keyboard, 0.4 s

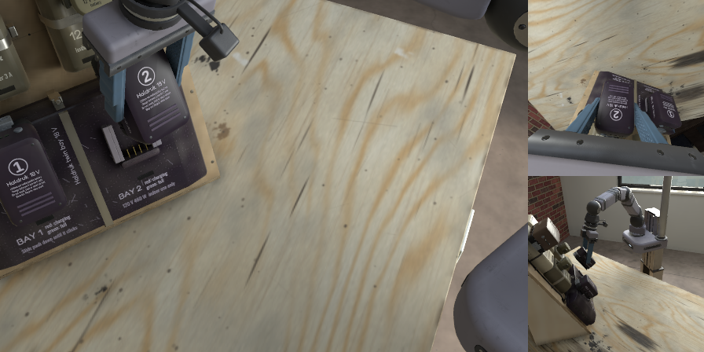R -135 587 529, -20 96 18, -75 -3 -66, 71. Camera 1739, 1 82 57, 100 -1 0

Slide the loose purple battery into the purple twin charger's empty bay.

> a19 r1 w5 i4 e10 j1 x10
